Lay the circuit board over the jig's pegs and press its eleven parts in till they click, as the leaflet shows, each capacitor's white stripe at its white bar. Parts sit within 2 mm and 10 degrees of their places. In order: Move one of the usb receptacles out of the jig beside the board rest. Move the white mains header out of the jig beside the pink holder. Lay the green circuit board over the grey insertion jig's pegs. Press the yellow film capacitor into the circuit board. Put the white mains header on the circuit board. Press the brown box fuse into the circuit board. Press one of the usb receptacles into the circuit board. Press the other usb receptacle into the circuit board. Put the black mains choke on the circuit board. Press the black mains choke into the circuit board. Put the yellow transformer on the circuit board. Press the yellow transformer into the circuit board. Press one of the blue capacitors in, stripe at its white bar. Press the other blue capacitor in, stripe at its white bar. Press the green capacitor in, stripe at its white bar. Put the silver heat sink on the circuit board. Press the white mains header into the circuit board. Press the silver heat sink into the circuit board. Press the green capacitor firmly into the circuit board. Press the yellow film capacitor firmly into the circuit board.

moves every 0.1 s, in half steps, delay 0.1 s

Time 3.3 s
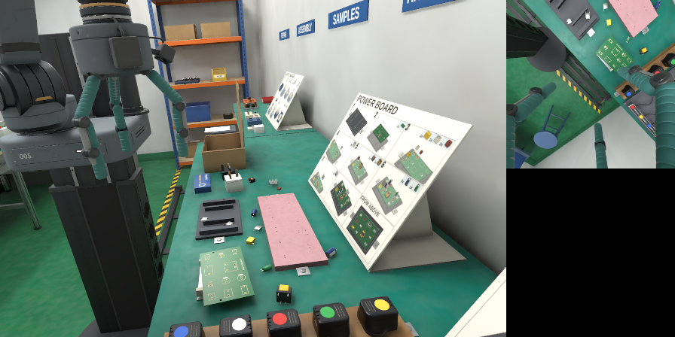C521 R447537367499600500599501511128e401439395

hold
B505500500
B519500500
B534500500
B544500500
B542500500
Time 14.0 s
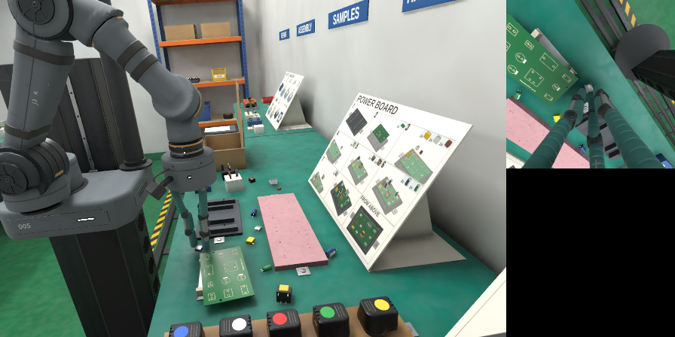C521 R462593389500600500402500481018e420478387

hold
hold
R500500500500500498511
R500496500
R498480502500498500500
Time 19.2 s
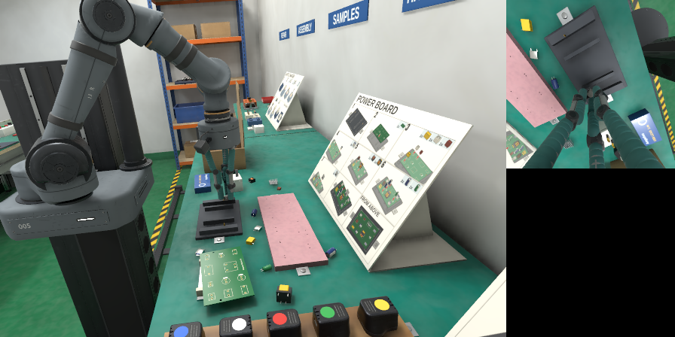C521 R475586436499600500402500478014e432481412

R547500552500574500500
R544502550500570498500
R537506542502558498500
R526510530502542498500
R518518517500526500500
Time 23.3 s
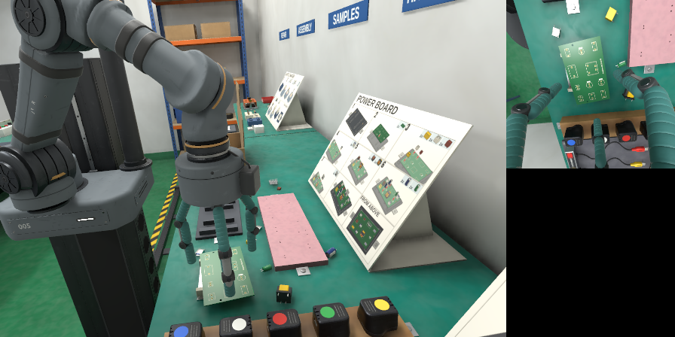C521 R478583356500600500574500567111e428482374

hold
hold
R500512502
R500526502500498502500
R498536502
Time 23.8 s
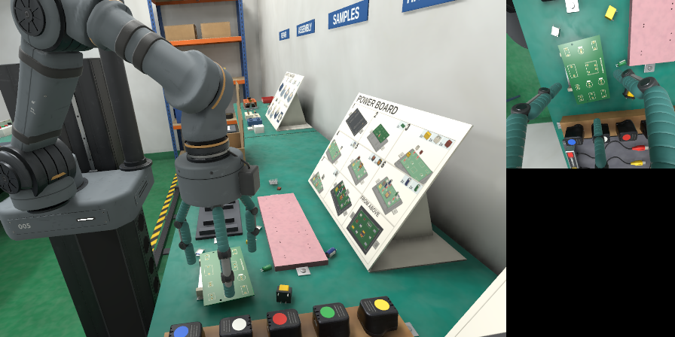C521 R478585357500600500574500568111e429483374

R498538502
R498532502
R500524500
R500514498
hold
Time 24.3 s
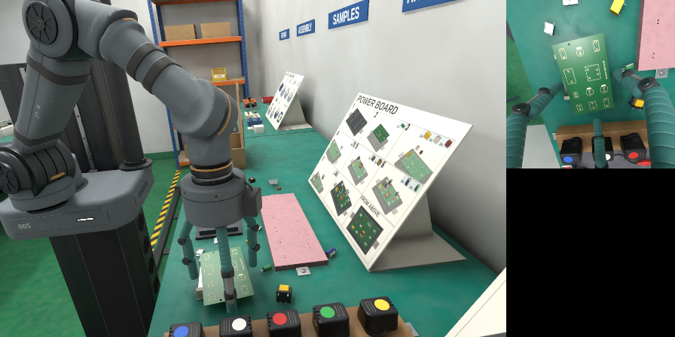C521 R478593357499600500573501568111e432486373

hold
R500498502500500500481
hold
R500500500
hold
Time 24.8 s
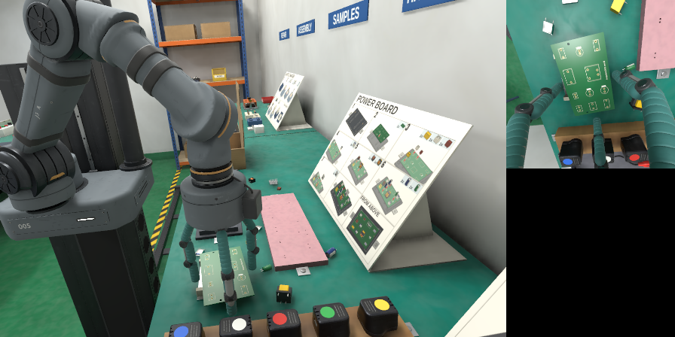C521 R478593357499600500573501568099e432486373

hold
hold
hold
hold
R500484500
R499466504500496500500
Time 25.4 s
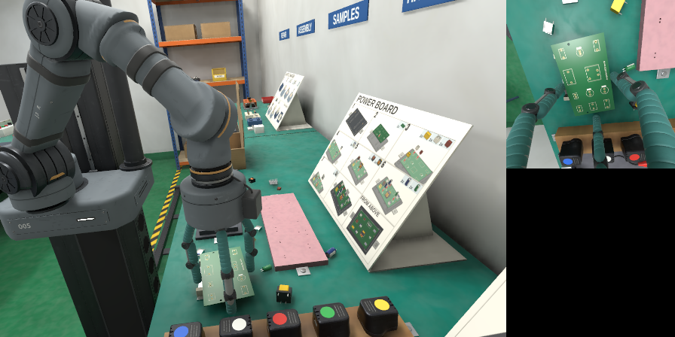C521 R477593357499600500573501568098e431485373

R496462521500474498500
R492472542500450500500
R490484555500434500500
R491494561500426502500
R489500561500424502500
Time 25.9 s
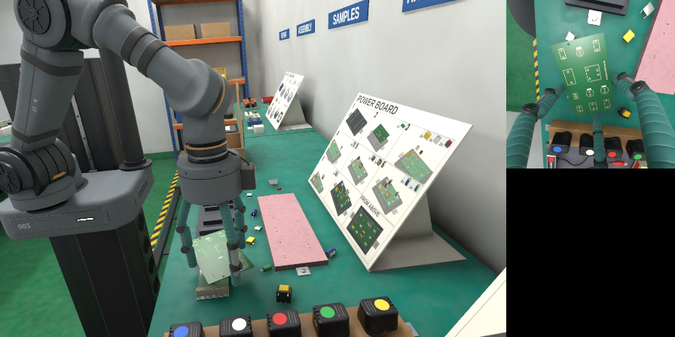C521 R476586366500600499542500591097e426481379

R489502561500424500500
R489500561500426500500
R489500561500426500500
R489500559502426502500
R489500561502424502500
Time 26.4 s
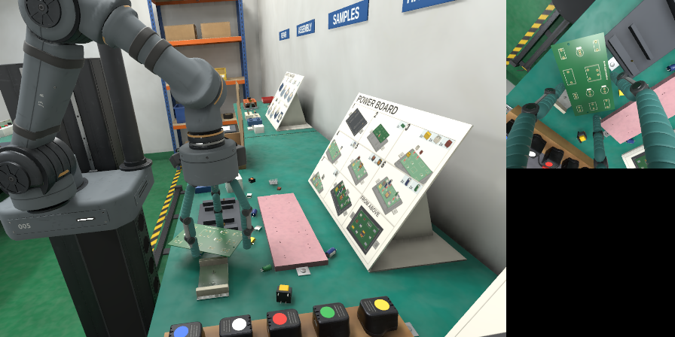C521 R473586382501600499472501596098e424479386

R489500561500424500500
R487500562500426500500
R489500561500426502500
R489500561500426502500
R489500561500424500500
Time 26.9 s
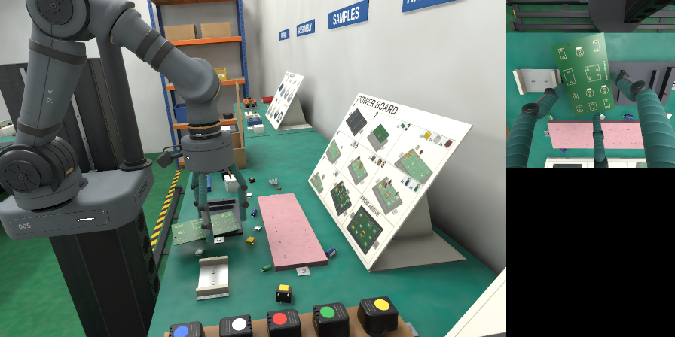C521 R471586398500600499417500555097e423477393

R489500561502424500500
R487500562500426502500
R489500561500426500500
R489500561500426500500
R489500559502426500500
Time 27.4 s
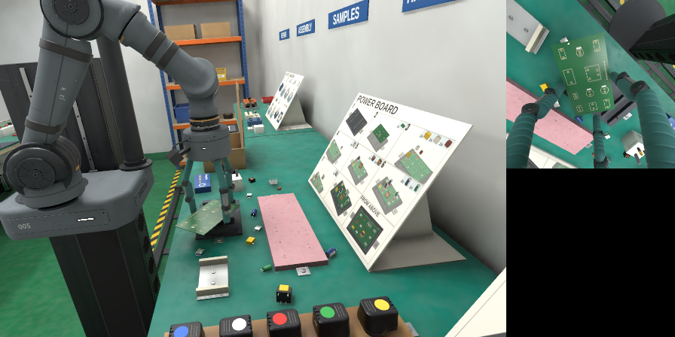C521 R468586415501600500401500487097e422477400

R492502553500434500500
R492508544500444500500
R496518529500464502500
R498524513502484502500
R500518502502496500500
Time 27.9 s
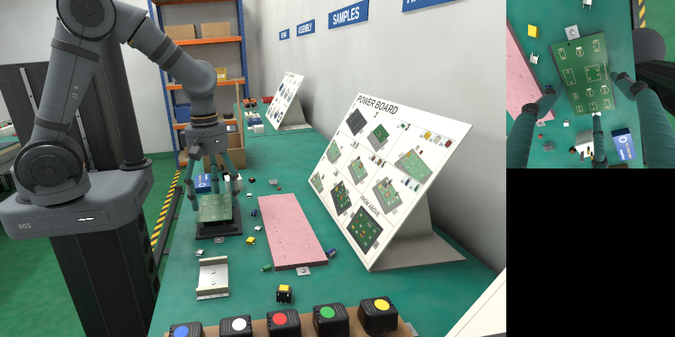C521 R466589426500600500419500442097e425478406

hold
hold
hold
R503500506498500500500
R506500509498498500500
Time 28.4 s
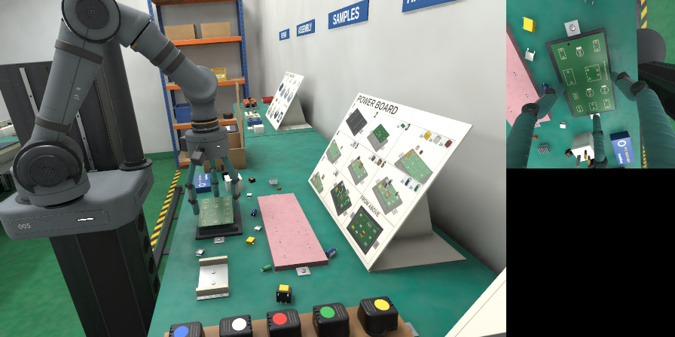C521 R466590426500600500419500441098e425479406

R505500507
R502502502
R500504500
R500506500
R500506500
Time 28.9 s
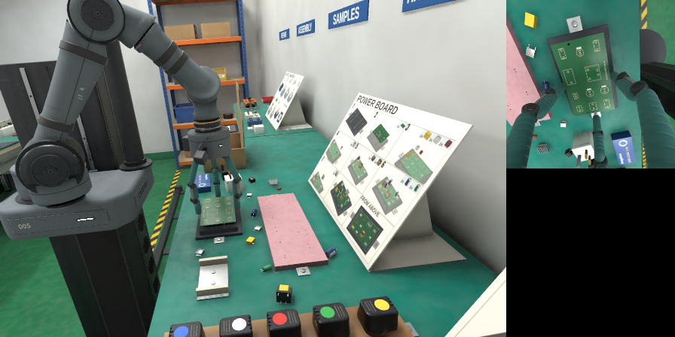C521 R467591428500600500419500441097e426479407

R500506500
hold
hold
hold
R498504500
R498506498500500500512
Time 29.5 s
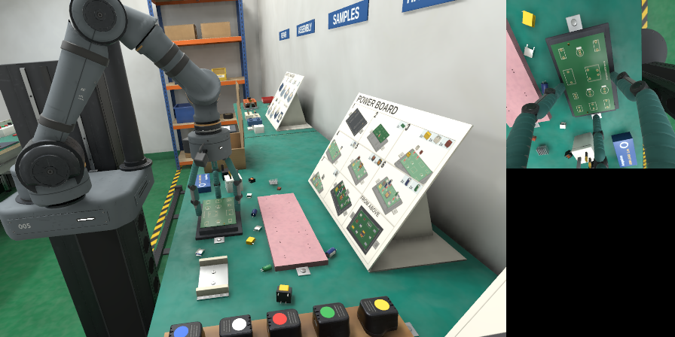C521 R467592428500600500419500441097e427480407

hold
R498502500
hold
R500496500
R500480500
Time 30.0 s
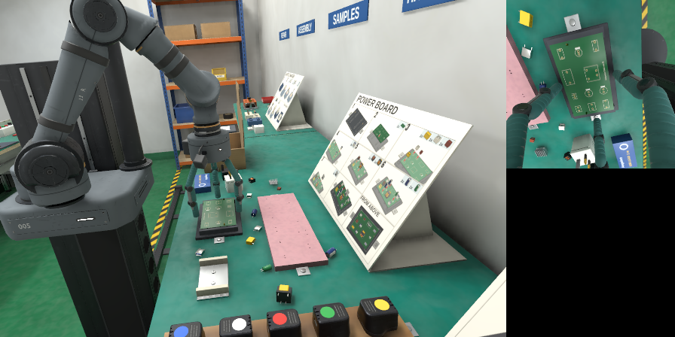C521 R466593428500600500419500441110e427480407

R502464500500506500460
R505464493500530502460
R508474486500554502460
R509488484500570502460
R509496484500576502460
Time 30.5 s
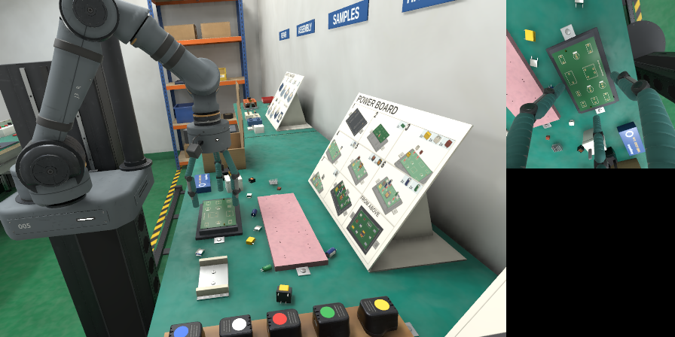C521 R468585426499600500406500465092e424478405

R509500482501578504460
R511500482501578504460
R511500482498578502464
R511500484498578502500
R509500484498578502500
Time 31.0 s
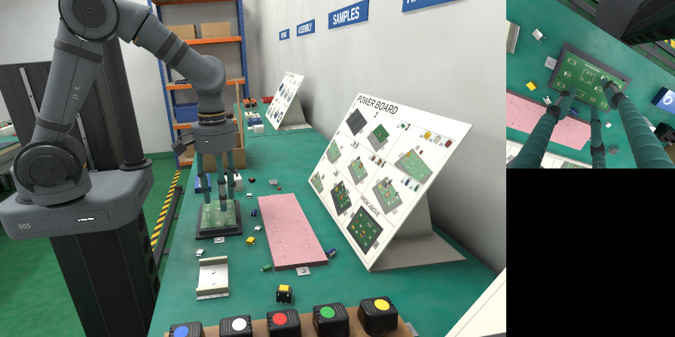C521 R470585421497600501407497537047e426478403

R509500482498578502500
R511500482498578502500
R511500484498578502500
R511500484497578505500
R509500484497578505500
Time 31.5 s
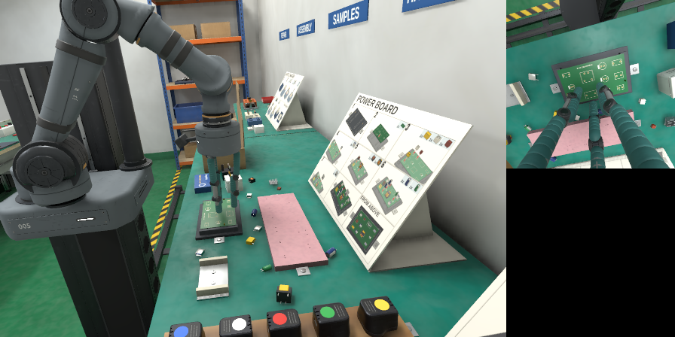C521 R473585417496600502456496590033e429479401

R511500484496578503500
R509500482496578503500
R509500482497578505500
R509500484497578505500
R511500484496578503500
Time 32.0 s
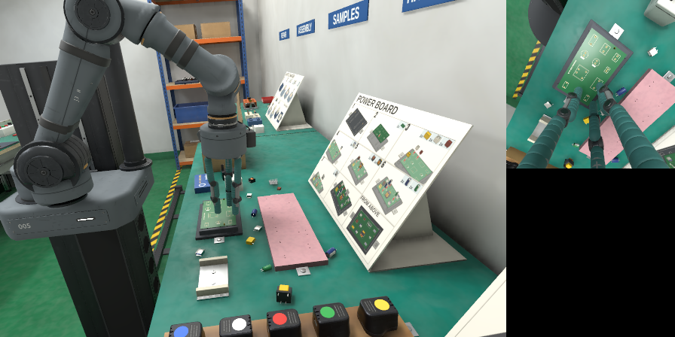C521 R475585412493600503527499596033e432480399

R511500482494578503500
R511500482495578505500
R511500484495578505500
R511500484494578503500
R509500482494578503500
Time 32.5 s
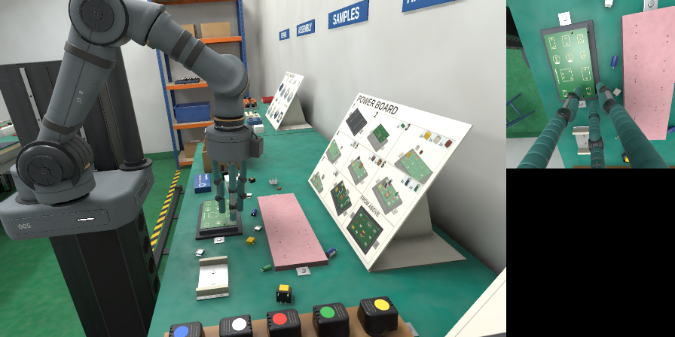C521 R478585407492600504585505553033e434481398

R509500482495578505500
R509500484495578505500
R511500484493578505500
R509500484493578505500
R509500482493578505500
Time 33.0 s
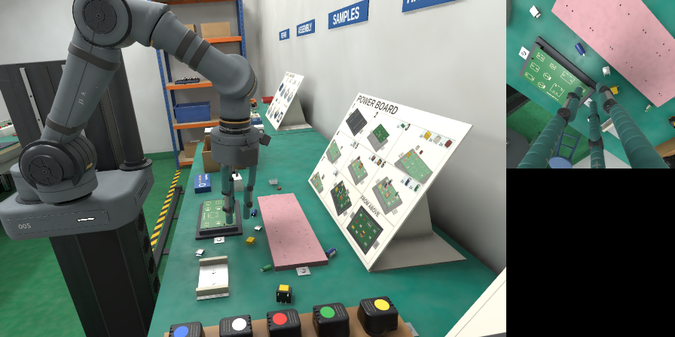C521 R481585403490599505598511483033e437482396

R511500482493578505500
R511500484493578505500
R511502484493578505500
R511500482491576506500
R509500482491576506500
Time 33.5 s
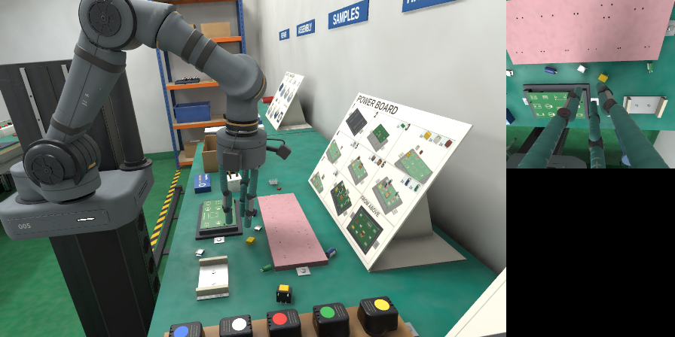C521 R483585398489599506561512421033e440483394

R509502484491574506500
R509506486493566505500
R506516491494544503500
R503524495496524503500
R500518498
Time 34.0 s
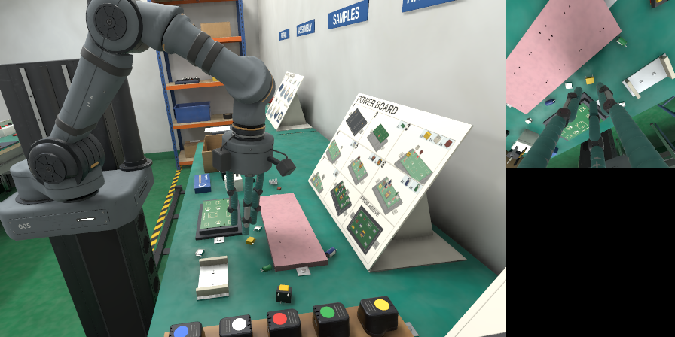C521 R485587394487599506510507401033e444485394

R500506500
hold
hold
R500510500500500498500
R498520500
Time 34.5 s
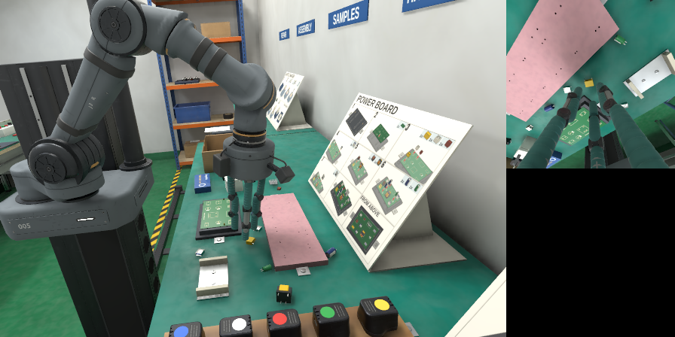C521 R485589394487599506507507401033e444485394

R498522500
R500520500
R500514500
hold
hold
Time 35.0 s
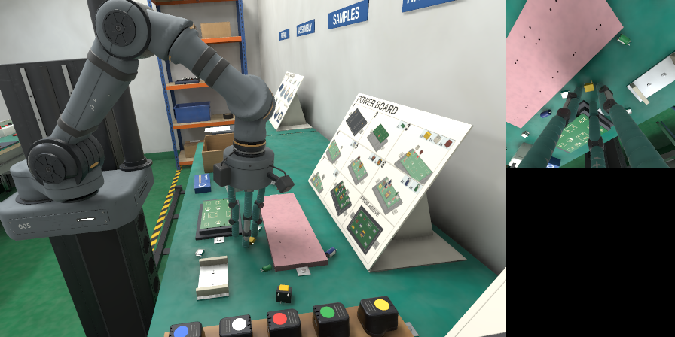C521 R485594395488599506507507401033e446487393

hold
R500500500500502500487
hold
hold
hold
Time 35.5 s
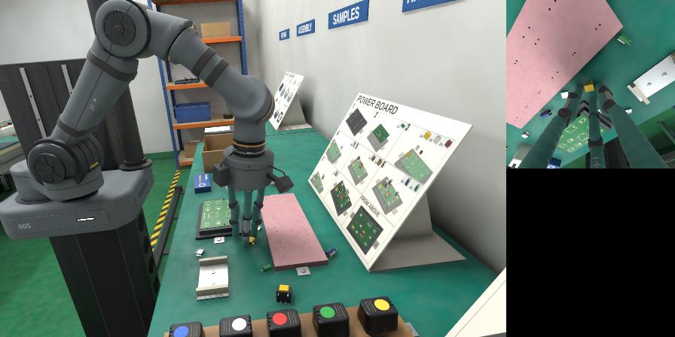C521 R485594395488599506506507400025e446487393

hold
hold
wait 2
R501486506501494504500
R505474513500486510500
R511478537500468522500
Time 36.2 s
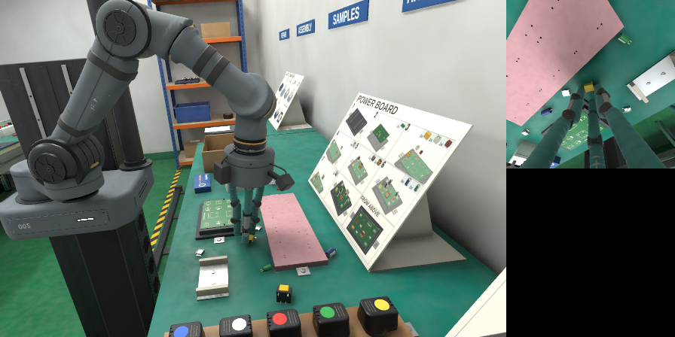C521 R485591396484599506511507401022e447487395

R515490558501450536500
R521498567504444544500
R520500563506446544500
R514502550507458535500
R507502535507474523500
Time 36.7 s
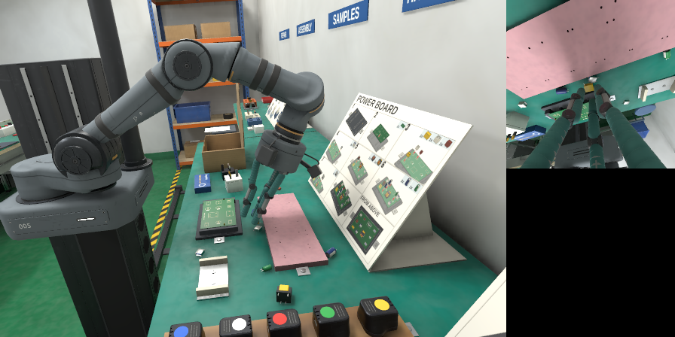C521 R490589410451587496548523415022e469507411

R503502518504488511500
hold
hold
hold
R498506500
R498510500500498500500
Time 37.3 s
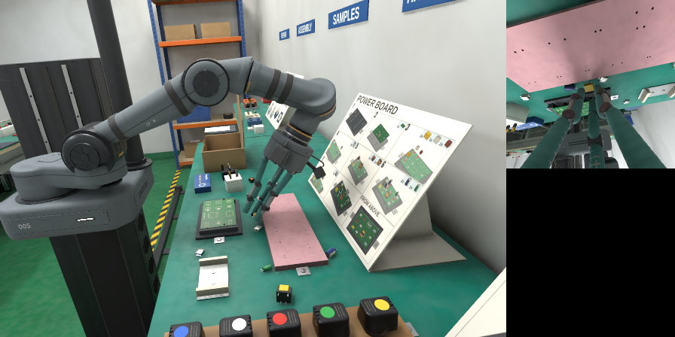C521 R491589413447585495551527418022e472512414

R502506502
R507502503
R507500503
R504500499500500498500
R504498497502500487500
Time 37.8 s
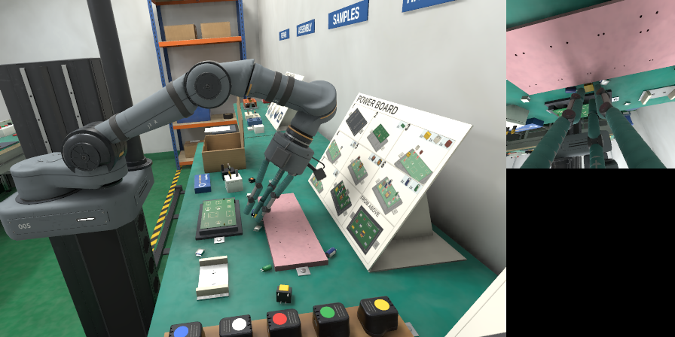C521 R491591413447585494552527419022e473513415

R506496497503500475500
R506492499504500467500
R506492501503500465500
R506496501504500467500
R506496501506502466500
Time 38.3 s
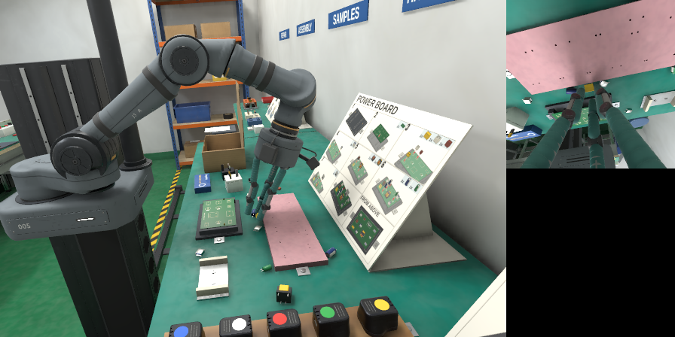C521 R492590413469595496557515419023e459496410

R506498501506502466500
R506498501504500469500
R504498501502500481500
hold
hold
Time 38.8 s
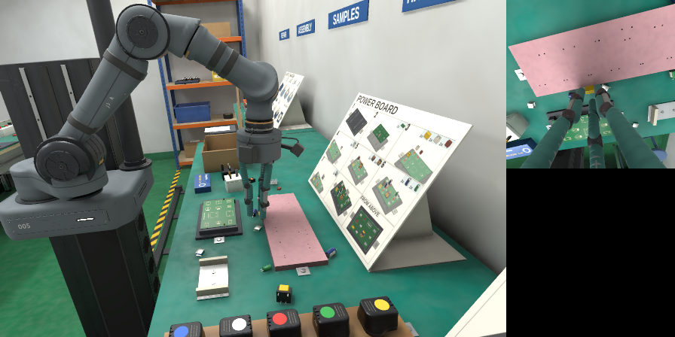C521 R493589413493600499559503419022e447487406

hold
R498486500
R492472502500500500492
R472468514499500504500
R450472528500500508500
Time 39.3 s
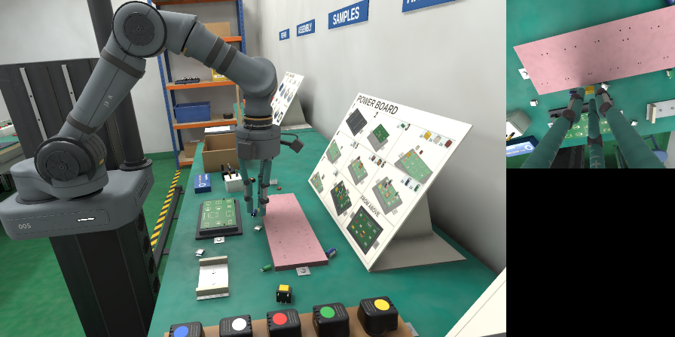C521 R492586413493600499559504419022e444485406

R428484540498498513504
R414494549499498515500
R410500550499500516500
R412500550499500516500
R419500546499500516500
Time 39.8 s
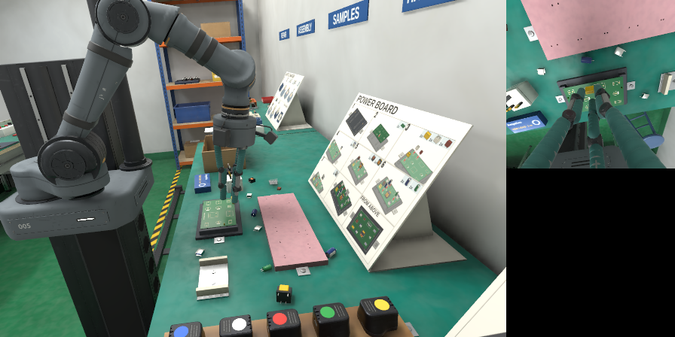C521 R472583425482598498558509419021e436480411

R432502540498500513500
R452508528500500510500
R472510516
R489508506
hold
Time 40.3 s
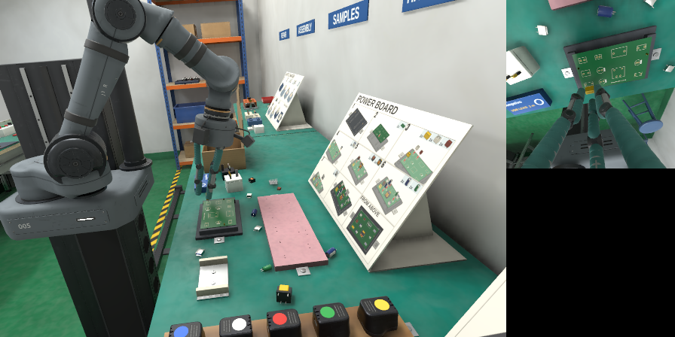C521 R458584433474596497558513420021e433479415

R500500500500500502500
hold
hold
R502504500
R504508499500500502500
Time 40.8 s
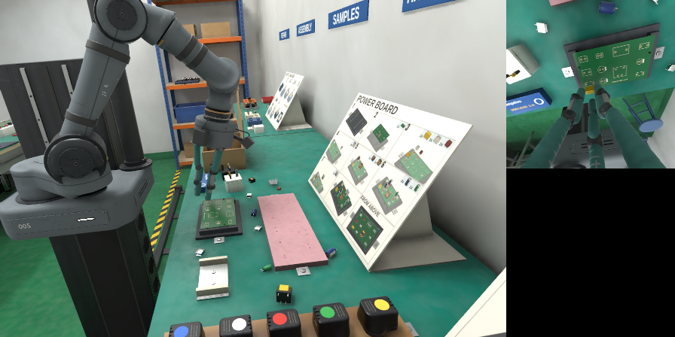C521 R458584433473596497558514420021e434479415

R504510497
R502508500
R500506500
R498506500
hold
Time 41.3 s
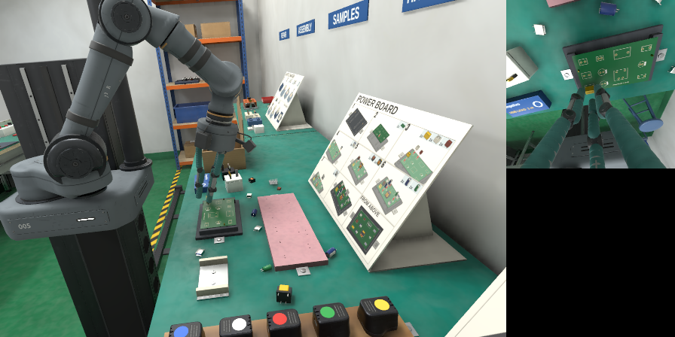C521 R459586433472596497558515420021e436480415

hold
hold
R500506500
R500510500
R500512500
R500518500
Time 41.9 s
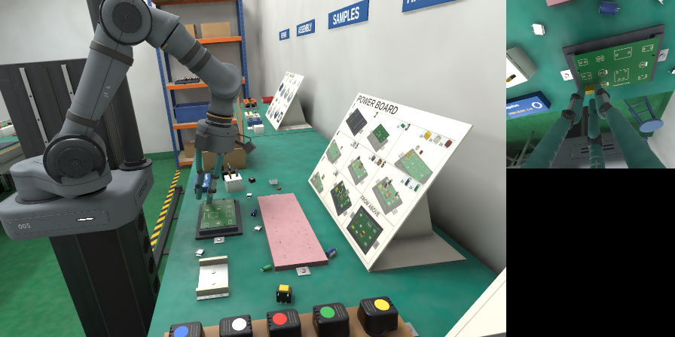C521 R459587433472596497558514419021e436480415

hold
hold
R498506500
R498498500
R498494500
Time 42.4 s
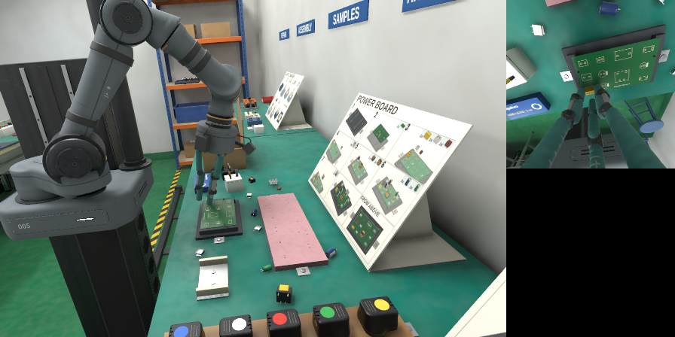C521 R459588433473596497558514420021e436481415

R498494500
R498496500
hold
hold
R498502500
R498506500498500500510
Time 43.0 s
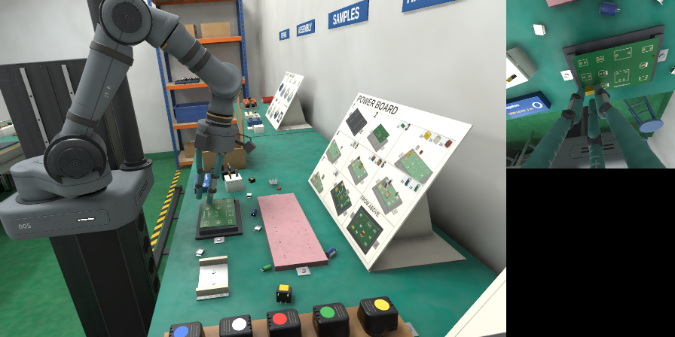C521 R459587433472596497558514420021e436480415

R498504500498500502506
R498502500500500502500
hold
hold
hold
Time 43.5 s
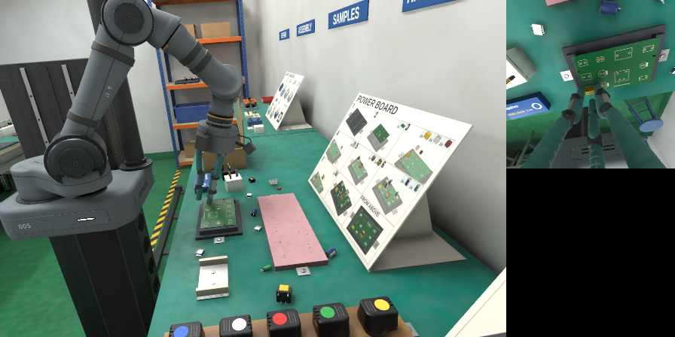C521 R458587433472596497557514419026e436481416

R502498500
R504486501502496500500
R509474504504488497500
R523476512507470493500
R538488519512452489500
